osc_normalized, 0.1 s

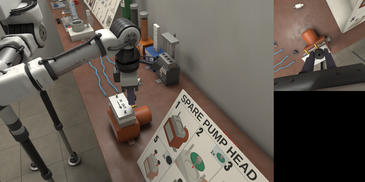R 595 -247 179, 0 2 -100, -1 -100 -2, 28. Base. Camera 601 -773 662, 2 75 -66, 100 -7 -5

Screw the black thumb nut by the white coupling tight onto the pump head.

[-0.043, -0.034, -0.028, 0.000, 0.000, 0.000, 0.64, 0.000, 0.000, 0.000]
